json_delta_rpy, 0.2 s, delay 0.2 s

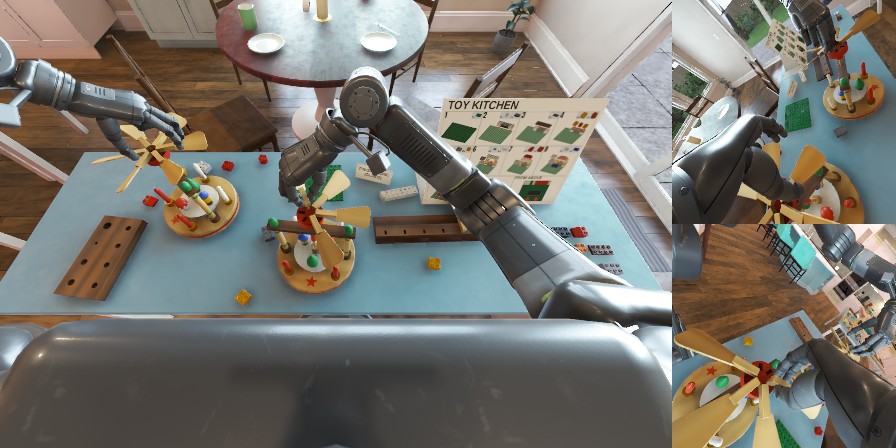R 338 67 290, 2 7 -100, -37 93 6, 7, tips 15 36 124, 24 57 126, 5 58 125, -10 43 56, -22 42 51. L 432 381 332, 1 0 -100, -43 90 0, 74, tips 15 -2 125, 24 -92 126, 6 -92 126, -10 -40 66, -21 -39 60. Base. Head 0 62. Camera 57 3 705, 47 0 -89, 0 -100 0

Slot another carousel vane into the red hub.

{"right": {"position": {"x": 0.1, "y": 0.3, "z": -1.1}, "grip": 0.00}, "left": {"grip": 0.78}}
